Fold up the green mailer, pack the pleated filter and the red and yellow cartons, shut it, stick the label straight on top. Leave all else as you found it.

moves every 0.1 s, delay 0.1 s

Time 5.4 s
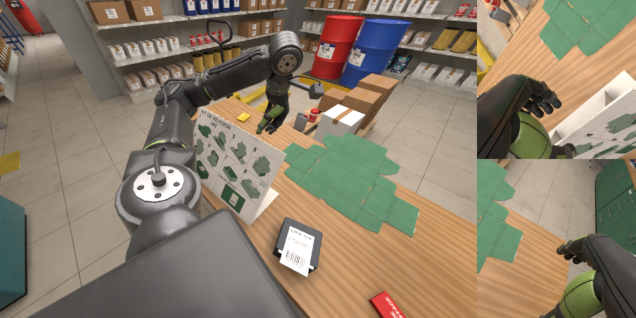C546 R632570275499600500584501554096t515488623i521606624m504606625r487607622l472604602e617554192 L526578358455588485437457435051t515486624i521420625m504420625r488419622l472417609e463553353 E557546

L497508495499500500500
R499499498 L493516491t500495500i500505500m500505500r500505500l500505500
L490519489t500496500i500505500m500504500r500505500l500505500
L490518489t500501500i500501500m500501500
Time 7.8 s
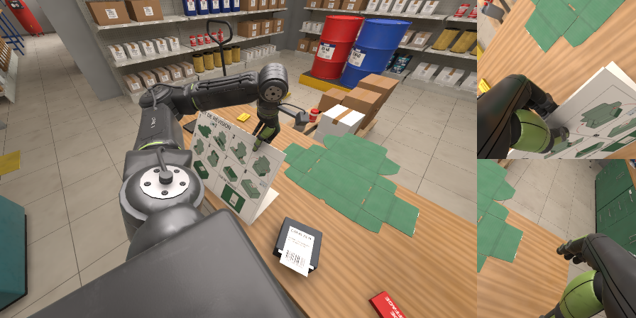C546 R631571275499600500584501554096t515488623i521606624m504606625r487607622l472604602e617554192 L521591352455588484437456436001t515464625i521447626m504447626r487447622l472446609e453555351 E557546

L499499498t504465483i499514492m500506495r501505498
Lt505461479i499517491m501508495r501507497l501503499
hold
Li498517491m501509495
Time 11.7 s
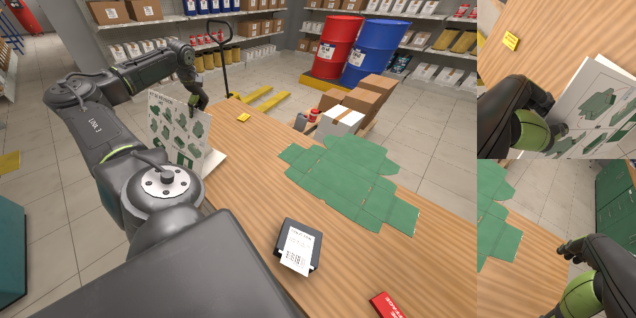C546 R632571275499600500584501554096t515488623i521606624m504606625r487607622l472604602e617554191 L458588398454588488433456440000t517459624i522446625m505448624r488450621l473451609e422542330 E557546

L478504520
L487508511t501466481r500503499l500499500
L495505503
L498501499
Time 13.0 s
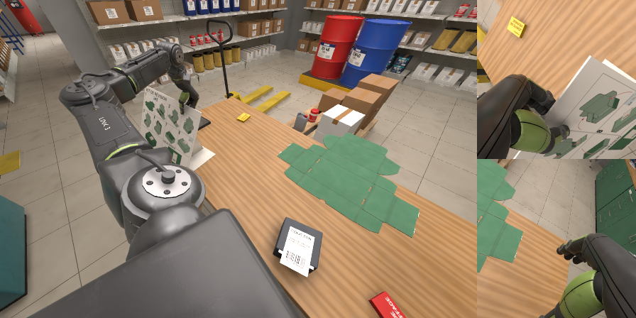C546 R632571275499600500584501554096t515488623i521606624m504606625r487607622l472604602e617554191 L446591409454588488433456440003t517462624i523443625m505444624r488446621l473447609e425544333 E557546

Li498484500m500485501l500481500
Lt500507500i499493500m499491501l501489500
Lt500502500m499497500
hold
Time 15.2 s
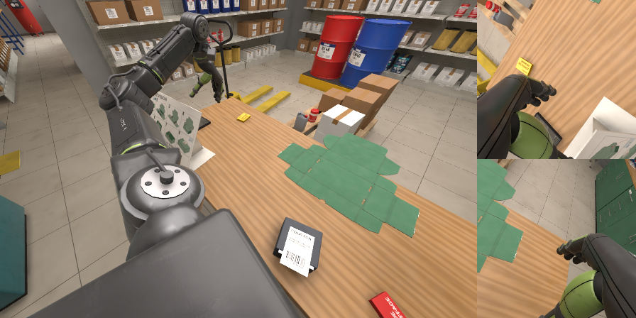C546 R632571274499600500584501554096t515488623i521606624m504606625r487607622l472604602e617554191 L475574405457590492424459450096t515512623i521395624m504394626r487396622l472397603e437548343 E557546

L544493481498507496500
L541494482498507497500
L525496488499504498500
hold
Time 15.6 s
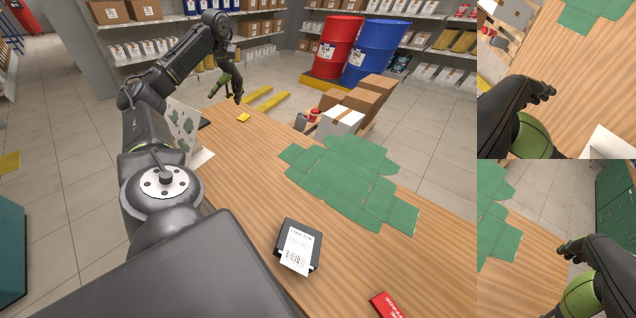C546 R632571274499600500584501554096t515488623i521606624m504606625r487607622l472604602e617554191 L493572398460591494418461458096t515512623i521395624m504394625r487393622l473398604e443550346 E557546

hold
hold
hold
hold
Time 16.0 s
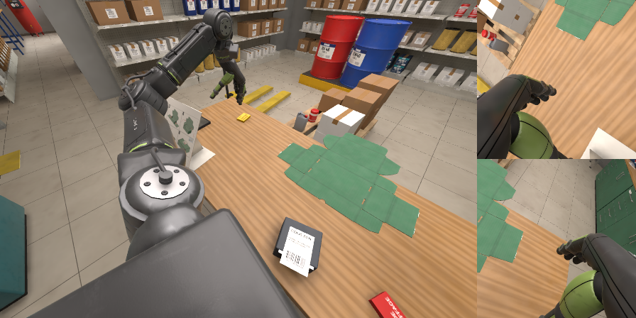C546 R632570274500600500584501554096t515488623i521606624m504606625r487607622l472604602e617554191 L494571398461592494417462459096t515512623i521395624m504394625r487393622l473398604e444550347 E557546

L502499498
L505499499501502500500
L511500500501504500500
L520502501501505499500
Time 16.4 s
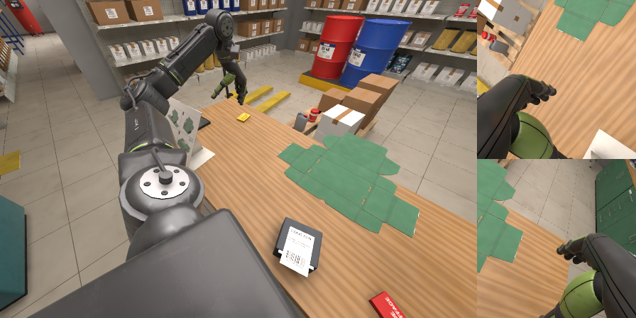C546 R632571275499600500584501554096t515488623i521606624m504606625r487607622l472604602e617554191 L495572398461592495417462459096t515512623i521395624m504394625r487393622l473398604e445550347 E557546

L530504501502507498500
L539506500502510498500
L546509498502512498500
L552512496502513497500
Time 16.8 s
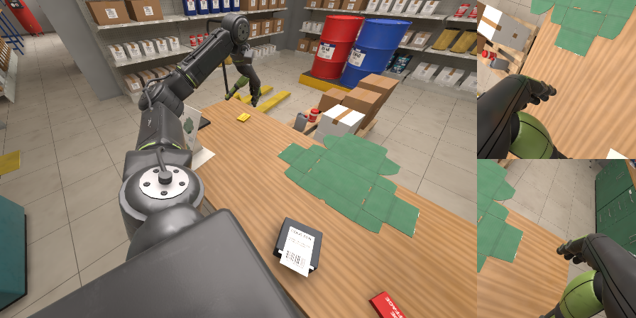C546 R632571274499600500584501554096t515488623i521606624m504606625r487607622l472604602e617554191 L510574399463593502411465470096t515512623i521395624m504394625r487393622l473398604e453553351 E557546

L558514493501514496500e541516508
L563518488501515496500e546520506
L566521483500515495500e548523502
L568523477500515494500e549526498
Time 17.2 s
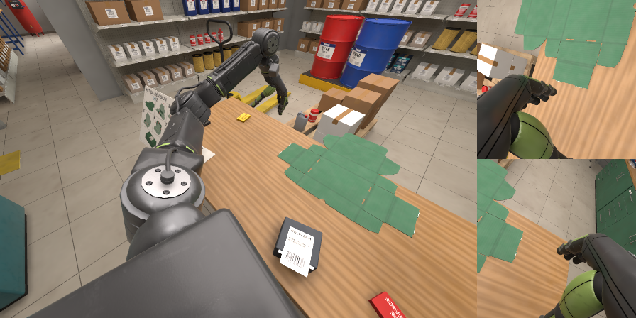C546 R631571274499600500584501554096t515488623i521606624m504606625r487607622l472604602e617554191 L533581397468594510406469487096t515512623i521395624m504394625r487393622l473398604e470560354 E557546

L567526471499516493500e548529493
L565528466498515493500e548528489
L564529462497514493500e548528484
L560529457496514494500e546527480
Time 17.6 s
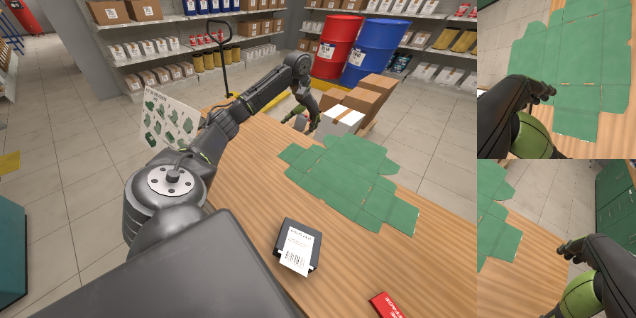C546 R631571274499600500584501554096t515488623i521606624m504606625r487607622l472604602e617554191 L567594384481597514403479512096t515512623i521395624m504394625r487393622l473398604e491571351 E557546

L555528454495513494500e542526477
L550527452495512494500e539525474
L544526453495510494500e534523473
L537523455495509495500e529520473
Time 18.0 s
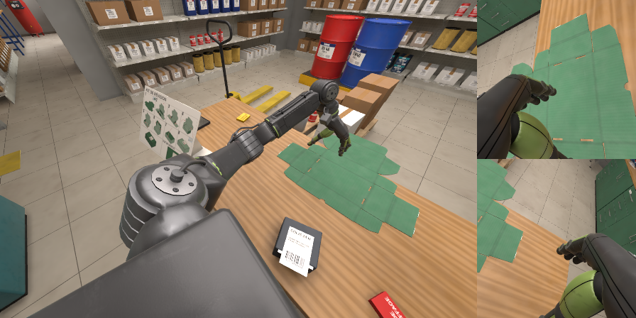C546 R631571275499600500584501554096t515488623i521606624m504606625r487607622l472604602e616554191 L591607365491599509406489532096t515512623i521395624m504394625r487393622l473398604e509583342 E557546

L531521457495508496500e526517474
L525516462495507496500e521514477
L519513468496505497500e516511480
L514509475497504498500e512507484
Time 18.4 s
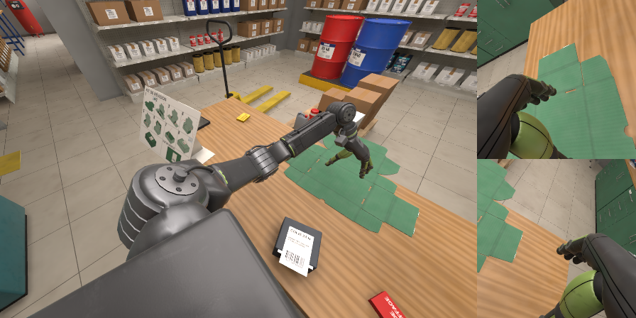C546 R631570275499600500584501554096t515488623i521606624m504606625r487607622l472604602e616554192 L604616347498600502410497543096t515512623i521395624m504394625r487393622l473398604e519591331 E557546

L509505483498503498500e508504490
L504502491e504502495
L500500497e502500498
hold
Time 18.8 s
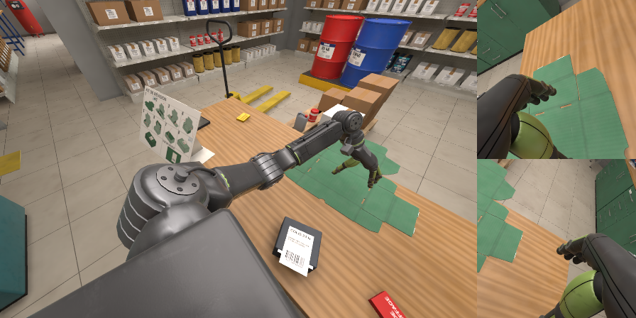C546 R631570275499600500584501554096t515488623i521606624m504606625r487607622l472604602e616554192 L608618341500600500411500546096t515512623i521395624m504394625r487393622l473398604e523593326 E557546

hold
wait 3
L498498500
hold
hold
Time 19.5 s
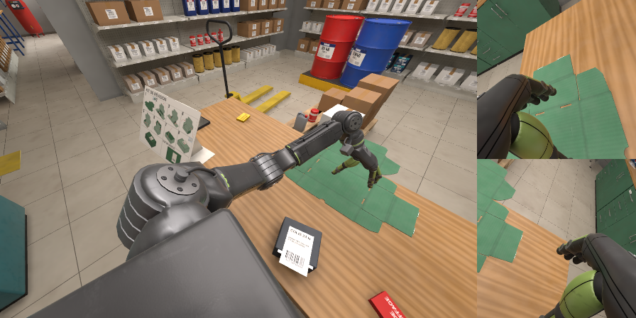C546 R631570275499600500584501554096t515488623i521606624m504606625r487607622l472604602e616554192 L608618341500600500411500546096t515512623i521395624m504394625r487393622l473398604e523594326 E557546

hold
E494499
E473497
E441495
E409492
E389490
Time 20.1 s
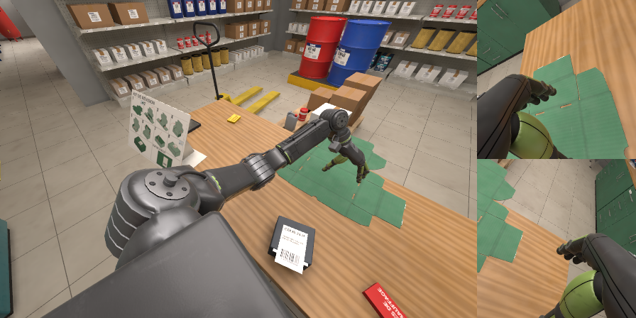C546 R626571287499600500579501562096t515488623i521606624m504606625r487607622l472604602e619554203 L596619351500600500407500537096t515512623i521395624m504394625r487393622l473398604e513594327 E552545

E388489
E406491
E439494
hold
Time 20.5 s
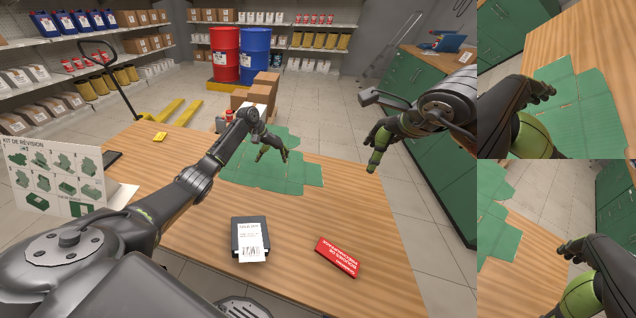C544 R592572330500600500547501588096t515488623i521606624m504606625r487607622l472604602e620555250 L539619376500600500400500497096t515512623i521395624m504394625r487393622l473398604e472595322 E528543

hold
hold
hold
hold
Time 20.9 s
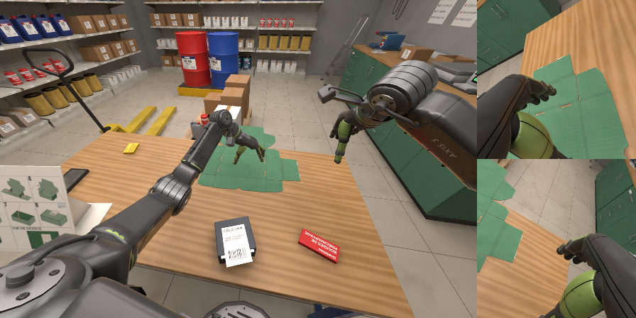C543 R575572342500600500533501594096t515488623i521606624m504606625r487607622l472604602e615555268 L515620380500600500402500481096t515512623i521395624m504394625r487393622l473398604e458595315 E519542

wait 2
B505504498
B516511495
B527519491
B537525488
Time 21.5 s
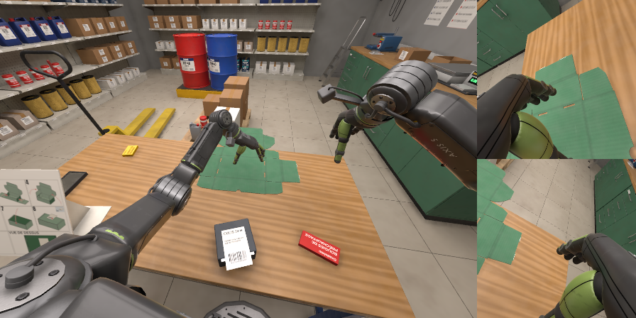C542 R575571343499600500533500594096t515488623i521606624m504606625r487607622l472604602e614555270 L515619381500600500402500481096t515512623i521395624m504394625r487393622l473398604e457595318 E519542

B543529486
B546531485
B545531485
B541528486
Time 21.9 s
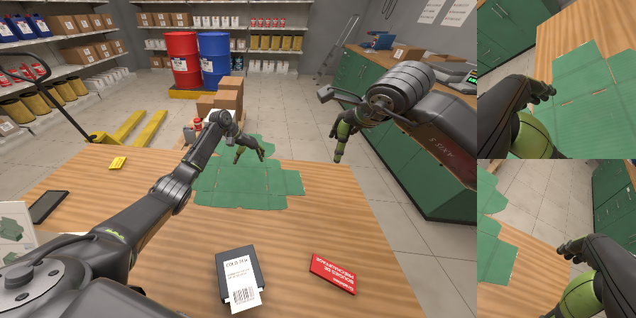C543 R575572342500600499533501594096t515488623i521606624m504606625r487607622l472604602e615555265 L515620380500600499402500481096t515512623i521395624m504394625r487393622l473398604e459595312 E519542

B533523488
B523516492
L501497496 B511508496
hold
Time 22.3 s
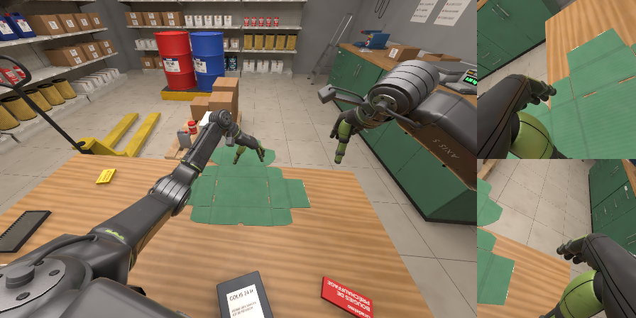C543 R575572341500600499533501594096t515488623i521606624m504606625r487607622l472604602e616555265 L515620379500600499402500481096t515512623i521395624m504394625r487393622l473398604e458595312 E519542

hold
hold
hold
hold
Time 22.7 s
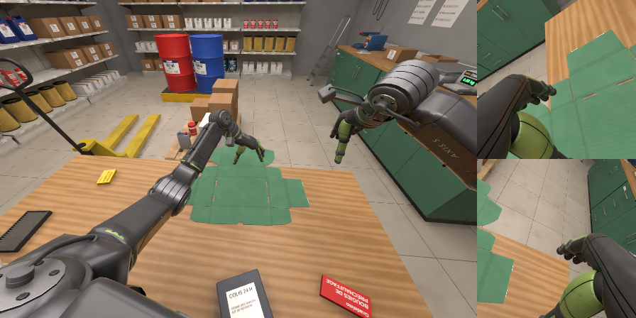C543 R575571342500600500533500594096t515488623i521606624m504606625r487607622l472604602e615555269 L515619380500600500402500481096t515512623i521395624m504394625r487393622l473398604e457595316 E519542

hold
hold
hold
hold
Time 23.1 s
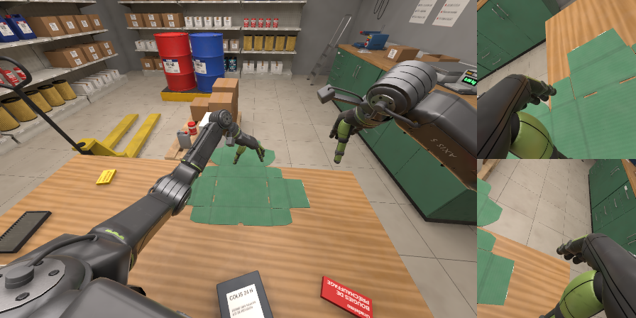C543 R575572342500600499533501594096t515488623i521606624m504606625r487607622l472604602e615555268 L515620380500600500402500481096t515512623i521395624m504394625r487393622l473398604e458595315 E519542

hold
R499500500
R497500500500500502500
R494501500501501504500
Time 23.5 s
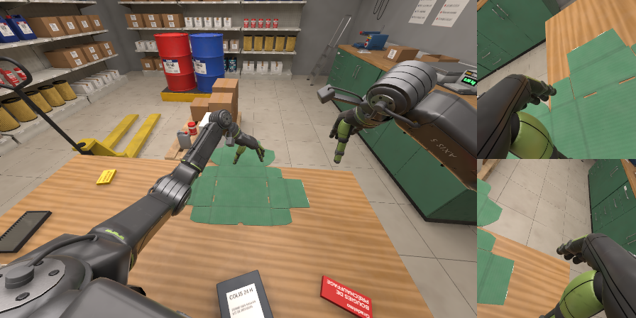C543 R575572342499600499533501594096t515488623i521606624m504606625r487607622l472604602e615555268 L515620380500600500402500481096t515512623i521395624m504394625r487393622l473398604e458595315 E519542

R490502500501502507500e500501500
R486503501501502510500e500501500
R484504501501503512500e500503500
R480504502501505515500e499504501
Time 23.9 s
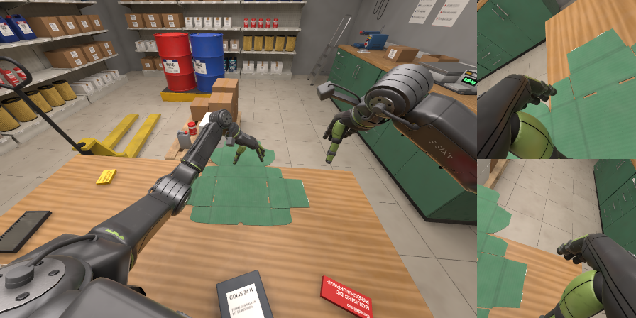C543 R569573343487599501535504593096t515488623i521606624m504606625r487607622l472604602e615556268 L515620380500600500402500481096t515512623i521395624m504394625r487393622l473398604e458595315 E519542

R476505502500506518500e499504501
R473504501499506521500e499507500
R470503500499507524500e500508499
R469501500498509527500e500507499
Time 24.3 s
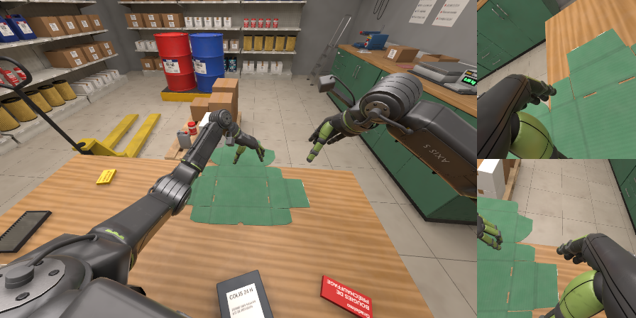C543 R559575344464593503541513590096t515488623i521606624m504606625r487607622l472604602e614558268 L515620380500600500402500481096t515512623i521395624m504394625r487393622l473398604e458595315 E519542

R468501499495510529500e500509499
R466496498493511531500e499507500
R465495498490513534500e499507500
R467492498487514536500e500508499
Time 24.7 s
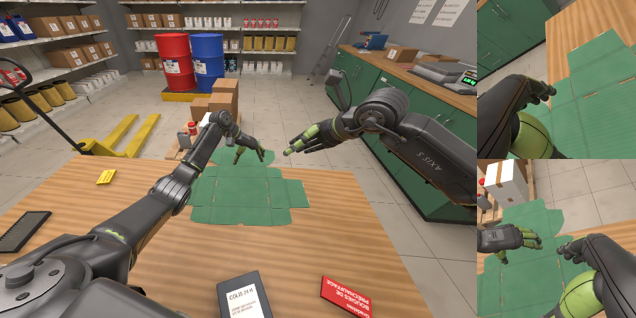C543 R542574344425565506542542580096t515488623i521606624m504606625r487607622l472604602e614561267 L515620380500600500402500481096t515512623i521395624m504394625r487393622l473398604e458595315 E519542

R469490498484515537500e500508499
R472487498481516539500e499510499
R475484499478517540500e499512498
R479483501474517541500e499509499
